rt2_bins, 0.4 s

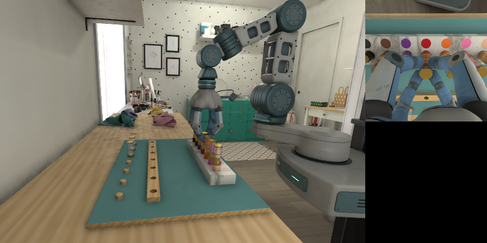R 421 -55 106, 0 0 -100, 54 84 1, 18, tips 0 -19 157, 19 0 157, 0 18 157, -19 0 157. Base. Camera 466 597 282, 5 -98 -20, -100 -5 2

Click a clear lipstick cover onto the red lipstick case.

0 128 128 137 128 128 128 250 128 128 128 128 128 128 128 128 128 128 128 128 128 128 128
